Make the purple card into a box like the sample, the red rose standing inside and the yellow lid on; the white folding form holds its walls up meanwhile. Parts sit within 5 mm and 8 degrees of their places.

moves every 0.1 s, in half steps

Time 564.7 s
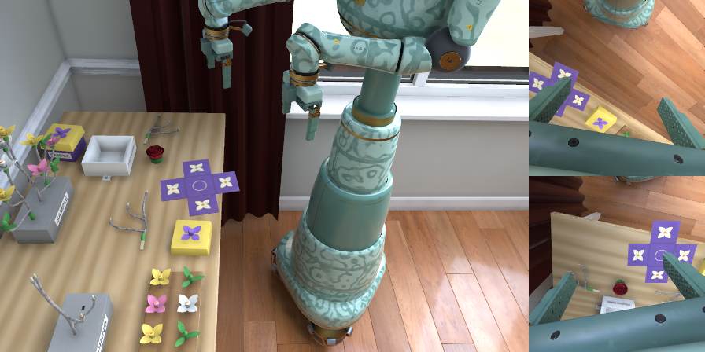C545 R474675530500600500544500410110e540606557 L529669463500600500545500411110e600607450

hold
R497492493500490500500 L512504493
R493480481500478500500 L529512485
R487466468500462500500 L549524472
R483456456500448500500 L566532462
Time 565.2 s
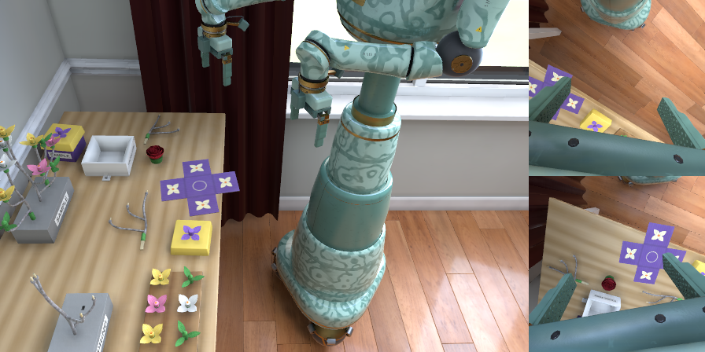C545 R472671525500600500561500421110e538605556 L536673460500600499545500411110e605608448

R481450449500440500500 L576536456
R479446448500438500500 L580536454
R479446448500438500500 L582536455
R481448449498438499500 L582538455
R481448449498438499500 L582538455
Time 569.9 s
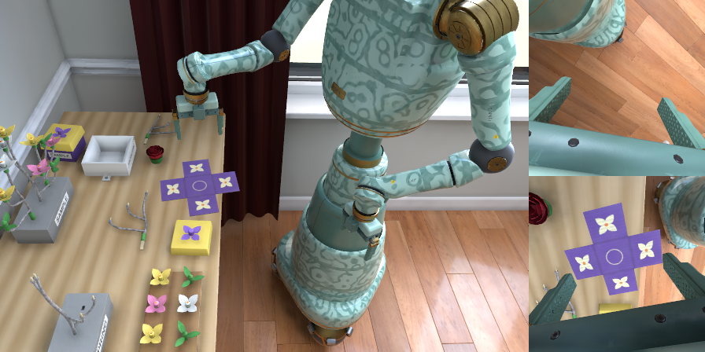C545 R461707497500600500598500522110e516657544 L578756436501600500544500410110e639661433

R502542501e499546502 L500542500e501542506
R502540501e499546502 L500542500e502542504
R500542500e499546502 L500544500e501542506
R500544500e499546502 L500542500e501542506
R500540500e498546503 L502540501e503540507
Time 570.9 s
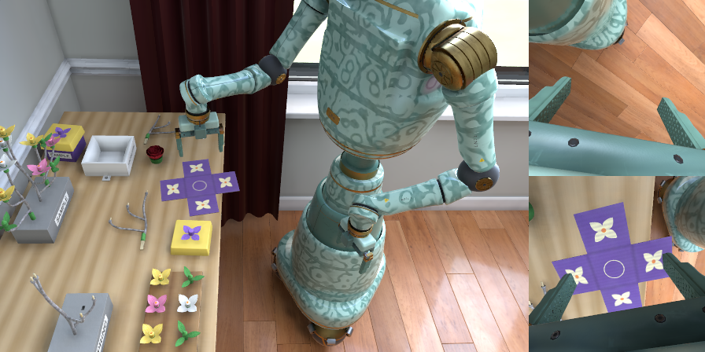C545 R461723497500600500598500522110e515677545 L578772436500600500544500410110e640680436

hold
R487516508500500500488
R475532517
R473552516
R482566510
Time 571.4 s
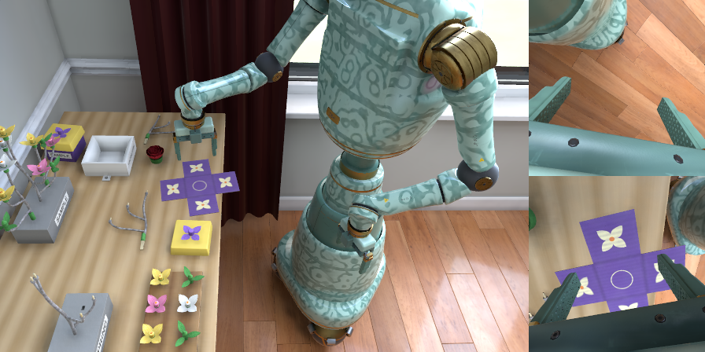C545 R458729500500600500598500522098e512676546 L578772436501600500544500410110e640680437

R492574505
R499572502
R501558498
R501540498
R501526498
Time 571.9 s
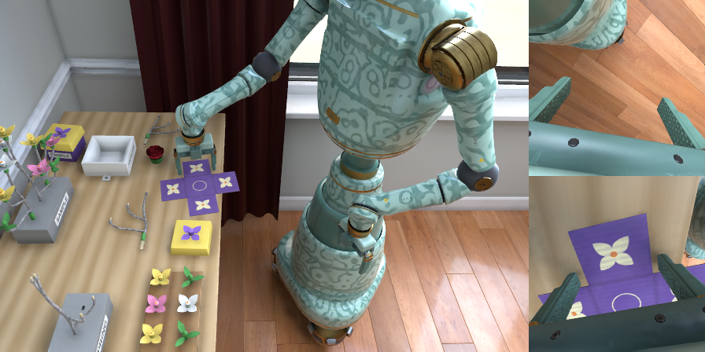C545 R456746500500600500598500522098e511675545 L578772436501600500544500410110e640680437

R502518501
hold
R502506501
L500500500
hold
R502506501500500500497
hold
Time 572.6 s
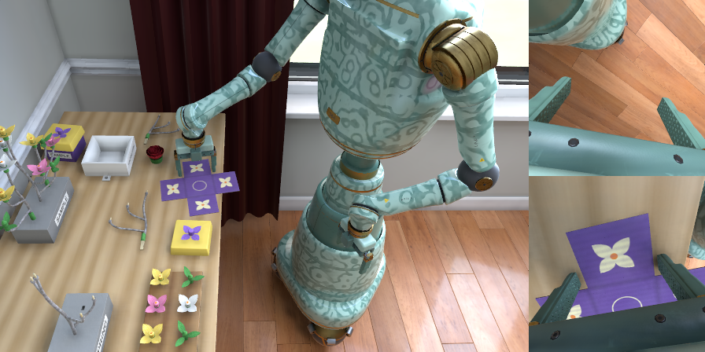C545 R456747500500600500598500522095e511675544 L578772436501600500544500410110e640680437

R502506501500500500497
hold
R502506501500500500497
hold
R503506502500500500497
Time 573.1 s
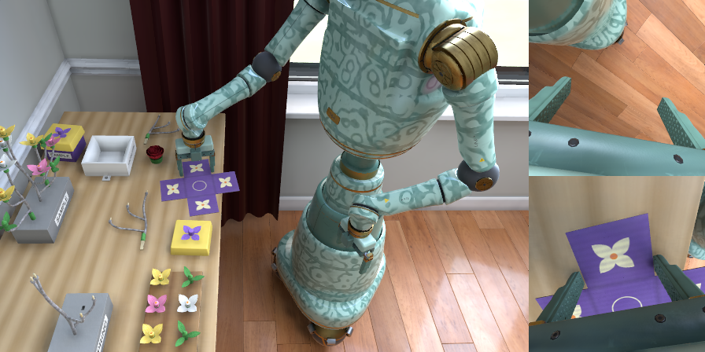C545 R456747500500600500598500522089e511675544 L578772436501600500544500410110e640680437

hold
R502506501500500500497
hold
hold
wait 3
R502502501
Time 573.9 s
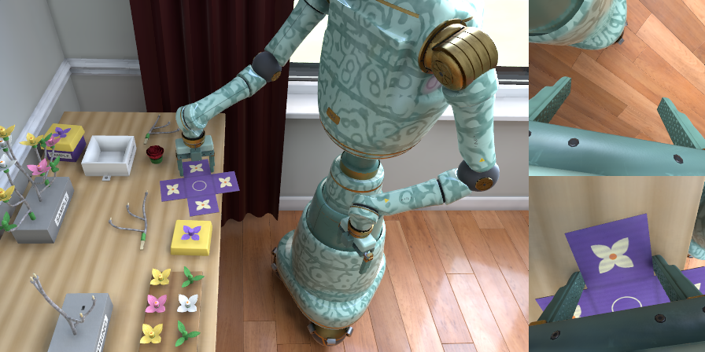C545 R456747500500600500598500522086e511675544 L578772436501600500544500410110e640680437

R503480502
R502454504498502499500
R502426516
R501414532500504500500
R501424558500508500500
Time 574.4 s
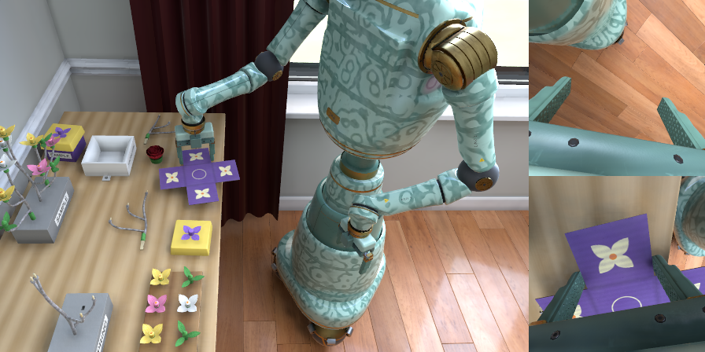C545 R457734503500600499598500520086e513676549 L578772436501600500544500410110e640680437

R500440581501512498500
R502460597501514498500
R502472604501514498500
R503480605501514498500
R502482597501514498500
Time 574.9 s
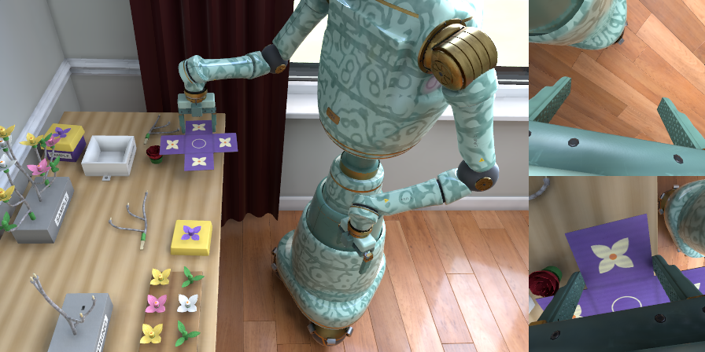C545 R457723527500600499600500509086e518678566 L578772436501600500544500410110e640680436

R503486576500510500500
R501490553500506500500e512500529
R500496529501504498500
R501498510
hold
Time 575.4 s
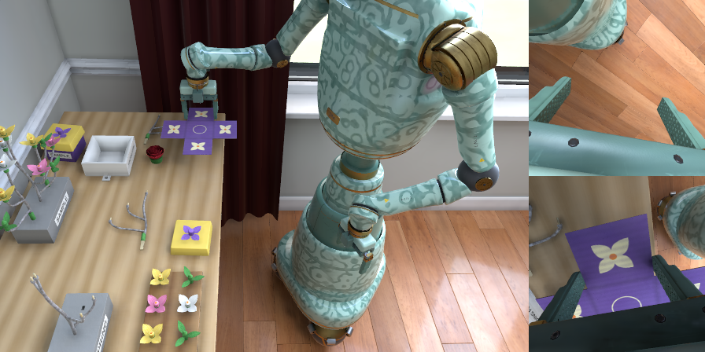C545 R457721539500600499600500503086e520678573 L578772436501600500544500410110e640680437

hold
hold
B502500500
B506501500
B511501500
B516501500
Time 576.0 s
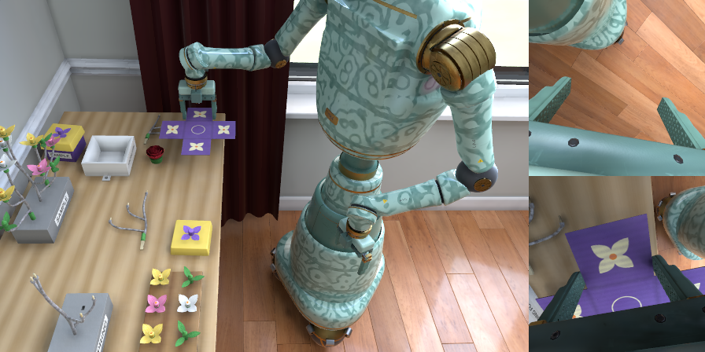C545 R456720538500600500600500503086e518678572 L576772435500600500544500410110e638680435

B521502501
B524502501
B527502500
B530503500
B533503501
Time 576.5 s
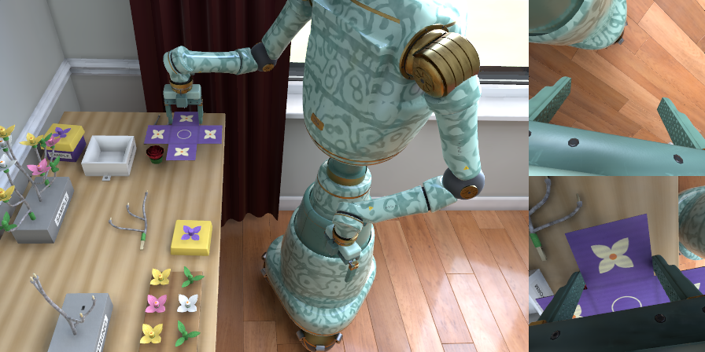C545 R444721531500600500600500503086e507678565 L565772428501600500545500410110e627680429

B536503501
B537503500
B537503500
B537503501
B537503501
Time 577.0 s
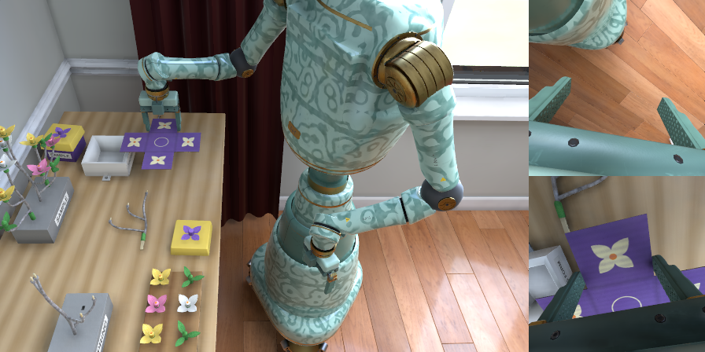C545 R428721521500600500600500503086e490678555 L549772418501600500545500411110e611680419

R500500500 B536503501
B534503500
B532503500
B529503500
B526502501
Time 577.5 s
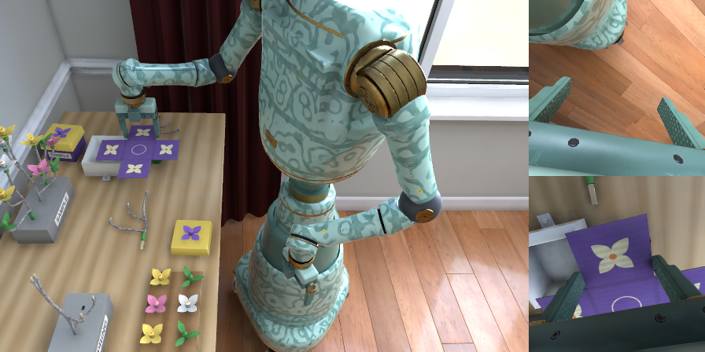C545 R413721512500600500600500503086e475678545 L534772409501600500545500411110e596680410

B522502501
B518502501
B514501500
B509500500
hold
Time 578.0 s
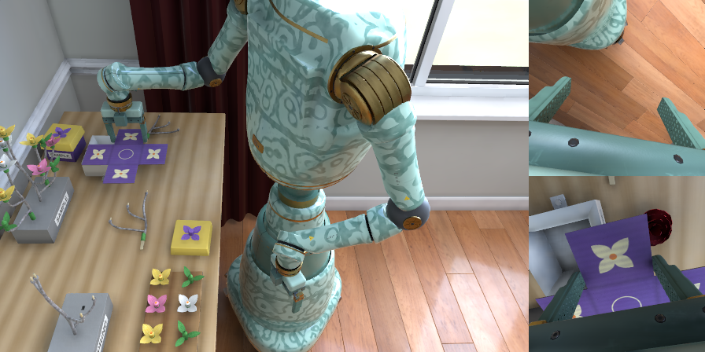C545 R405721507500600500600500504086e468678541 L526772404501600500545500411110e588680405

hold
hold
hold
hold
hold
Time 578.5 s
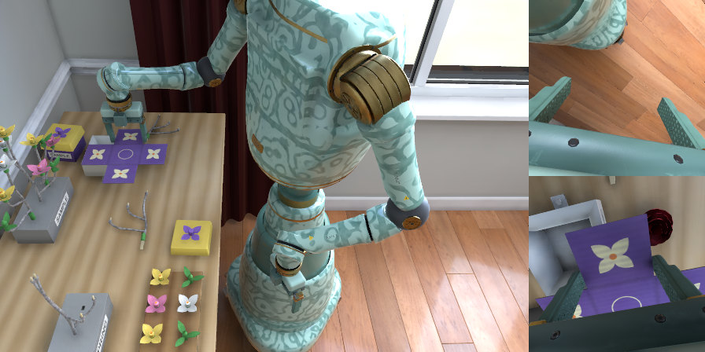C545 R405721507500600500600500504086e468678541 L526772405501600500545500411110e588680405

hold
R487504520
R470512542
R456516560
R452518567499502502500
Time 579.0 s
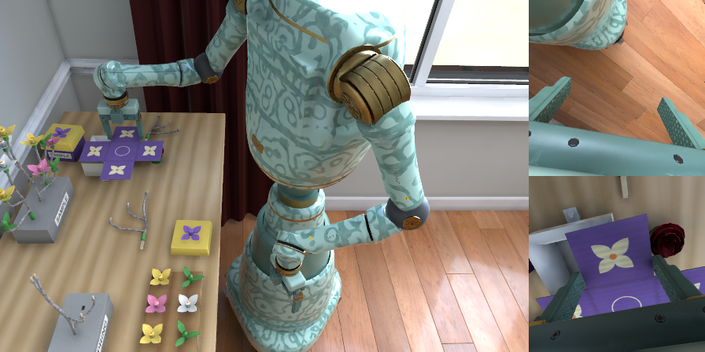C545 R400723514501600500600499504086e465676544 L526772405501600500545500411110e588680405

R456514560
R469510544
R485504523502500501500
R495500508
hold
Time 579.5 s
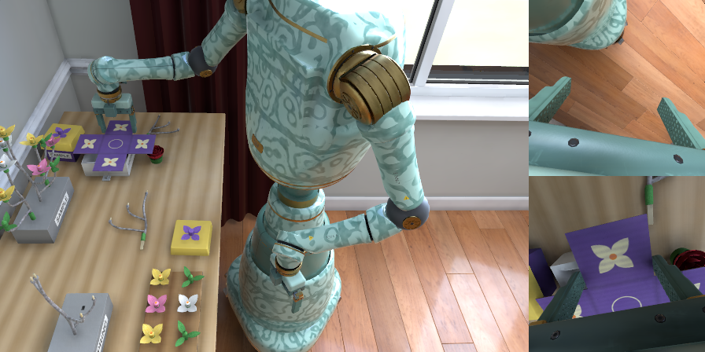C545 R393725524500600500600500503086e461673546 L526772405501600500545500411110e588680405

hold
R483496504
R466496509
R460498510500502500500
R468506508
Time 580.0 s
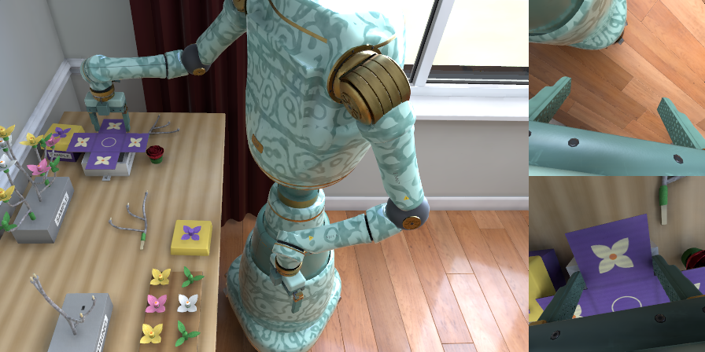C545 R386725526500600500600500502086e457670545 L526772405501600500545500411110e588680405

R483514504
R494520501
R500522500
R500522500
R502522501
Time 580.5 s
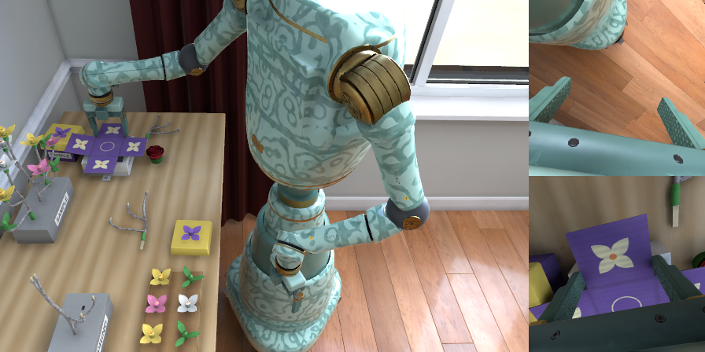C545 R385730526500600500600500502086e455670543 L526772405501600500545500411110e588680405

R500518500
R503512499
R500504500
hold
hold
R500500500500500500511
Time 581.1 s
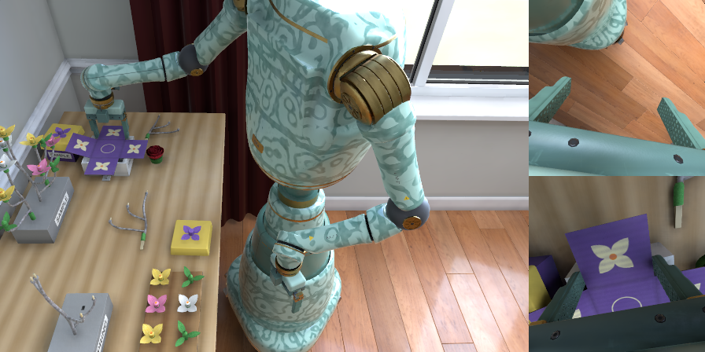C545 R385733526500600500600500502086e455670542 L526772405501600500545500411110e588680405

hold
hold
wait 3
R500490500
R502478501
R500474500
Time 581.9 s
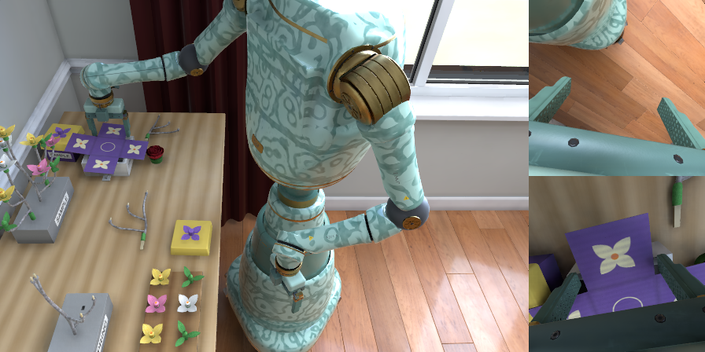C545 R385730526500600500600500502097e455670543 L526772405501600500545500411110e588680405

R500478500
R500486500
hold
hold
hold
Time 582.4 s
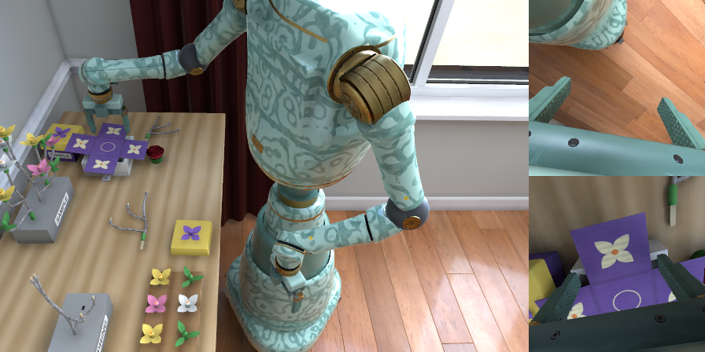C545 R385728526500600500600500502097e455669544 L526772405501600500545500411110e588680405

R502498475498500499460
R502498449498498499460
R503498433500498500460
R503502433500500500472
R502514449500500500500
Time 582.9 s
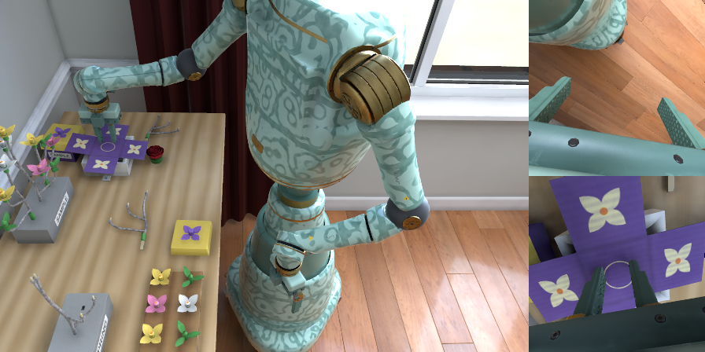C545 R385728512500600499600500502030e454671537 L526772404501600500545500411110e588680405

R501526472
R502532489
R501534496
R501536498
R503538499
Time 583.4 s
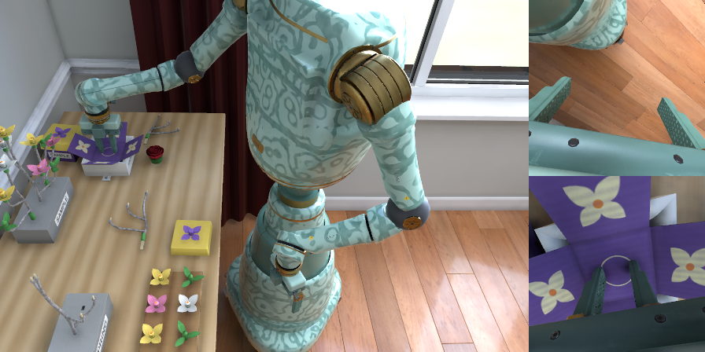C545 R385736510500600499600500503030e453671533 L526772405500600500545500411110e588680405

R502542501
R502544501
R503542499
R502538497
R501524498
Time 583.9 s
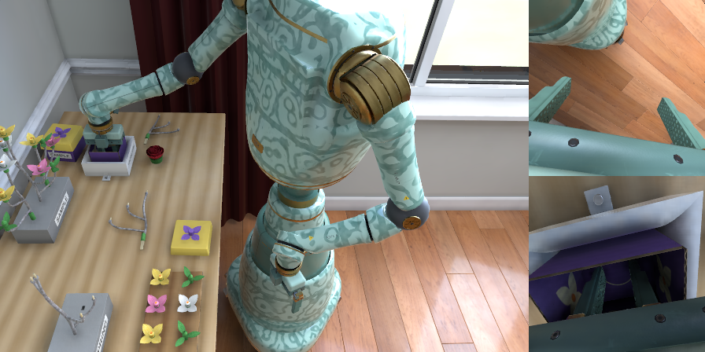C545 R385745510500600500600500502030e452670531 L526772405501600500545500411110e588680405

R500508500500500500500
hold
hold
R503476499
R503444499
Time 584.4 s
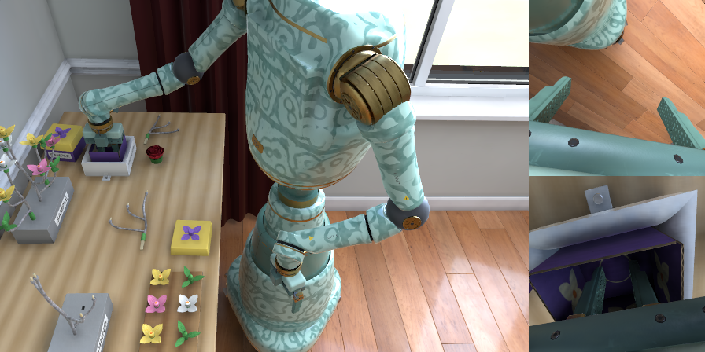C545 R386742510500600500600500503030e452670531 L526772405501600500545500411110e588680405

R499406502
R501388503e506502513
R508394503500504500500
R518418502501512498500
R539454506501526498500
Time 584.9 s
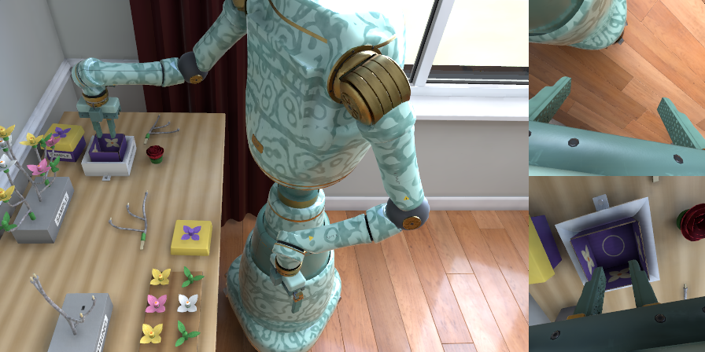C545 R388718510500600500600500497030e455672535 L526772405501600500545500411110e588680405

R562482507499538497500
R586504511499552497500
R598512511501562498500e590544508
R602516512501564498500e596542503
R598516511501562498500e594534499
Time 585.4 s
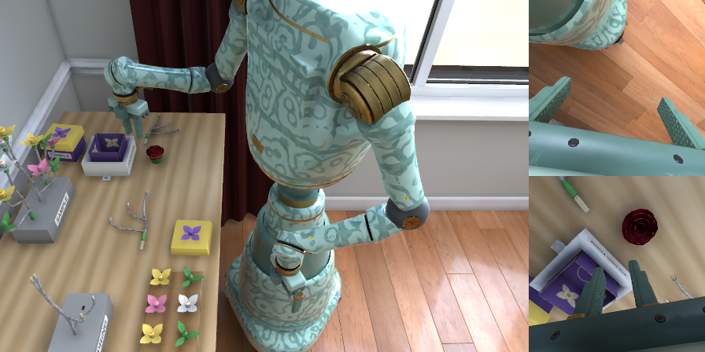C545 R411720512500600499587500450030e474682538 L526772405501600500545500411110e588680405

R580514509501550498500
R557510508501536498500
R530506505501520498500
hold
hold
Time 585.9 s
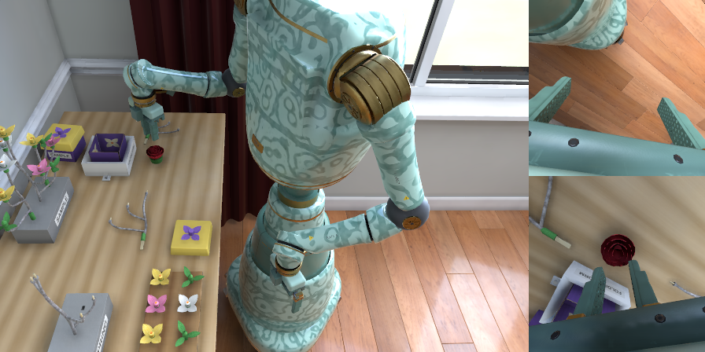C545 R421722514500600500573500432030e487685538 L526772405501600500545500411110e588680405

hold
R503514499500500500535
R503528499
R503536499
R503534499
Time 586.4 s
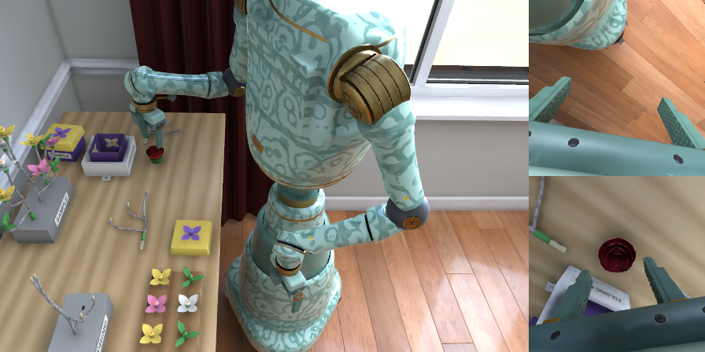C545 R421728513500600500573500432065e487685539 L526772405501600500545500411110e588680405

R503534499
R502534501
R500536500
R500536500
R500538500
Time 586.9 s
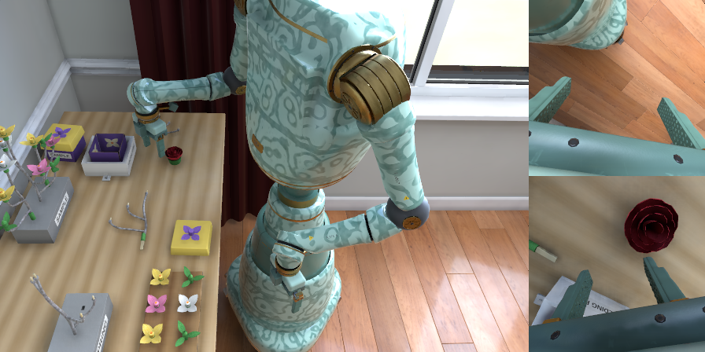C545 R421737514500600500573500432065e488685541 L526772405501600500545500411110e588680405

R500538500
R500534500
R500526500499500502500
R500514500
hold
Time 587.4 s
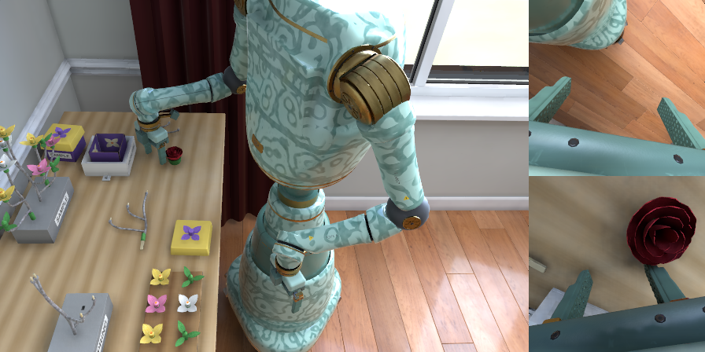C545 R421744514500600500573500432065e488684541 L526772405501600500545500411110e588680405

hold
R501472498
R501446498
R507424500500494500500e505504492
R513416502500486500500
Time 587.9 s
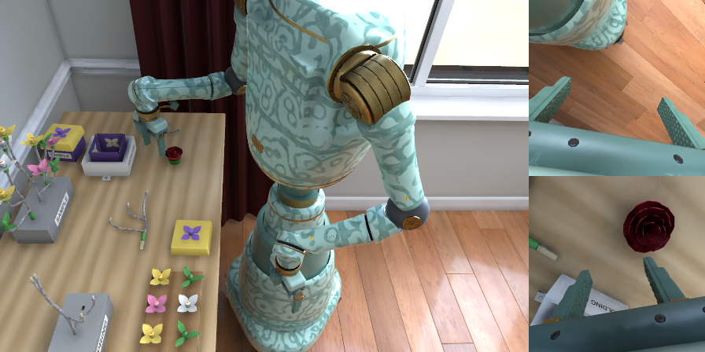C545 R422732513500600499575500434065e489685541 L526772405501600500545500411110e588680405

R524428499500476500500
R532450499501468498500
R539470499501464498500
R539482499498462499500
R540492497498462499500
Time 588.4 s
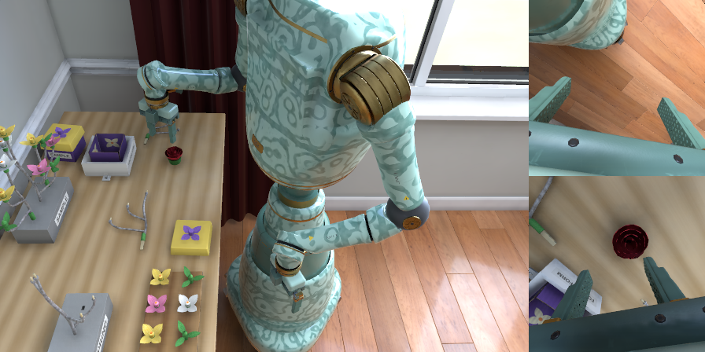C545 R431722513500600499591500459065e493684545 L526772405501600500545500411110e588680405

R536496500500466500500
R529498500500474500500e518496512
R520500499500480500500
R511500498
hold
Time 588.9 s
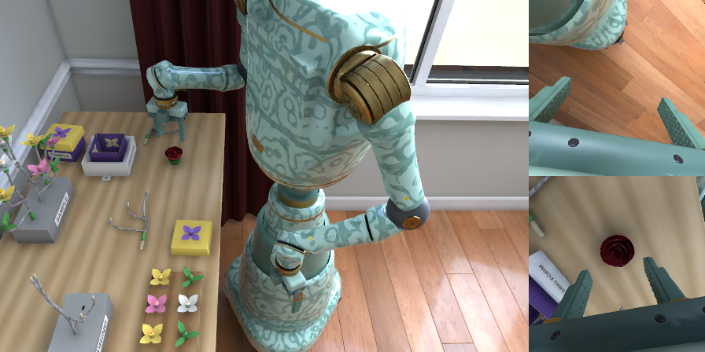C545 R437722513499600499597500477065e498683548 L526772405501600500545500411110e588680405

hold
R500500500
R500504500
R500520500
R500542500501498498500
R502562501
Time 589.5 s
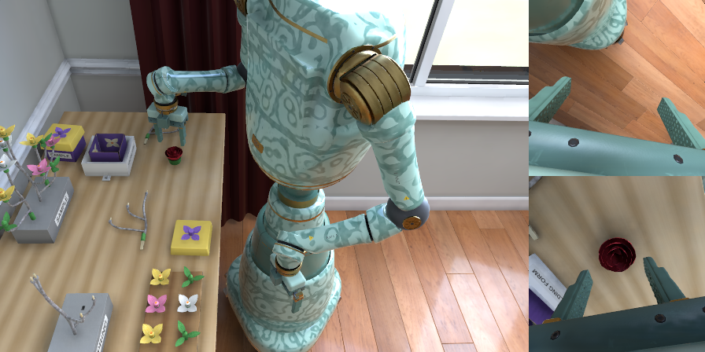C545 R436728513501600500597499477065e498683548 L526772405501600500545500411110e588680405

R502574501500500500500
R502570501
R500556500
R500540500
R500526500
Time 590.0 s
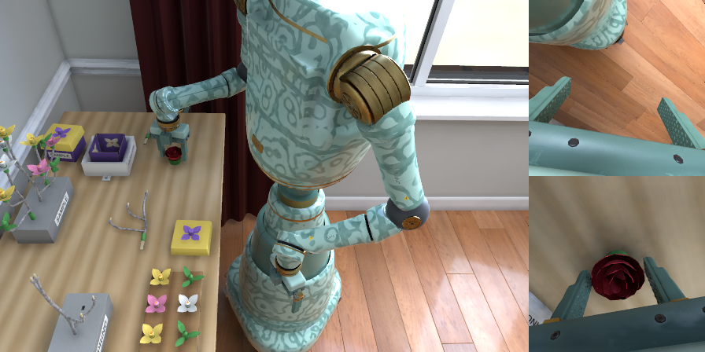C545 R437742513501600500597499477065e499683549 L526772405501600500545500411110e588680405

R502514501
hold
hold
hold
R500498500500500500497
R500498500500500500496
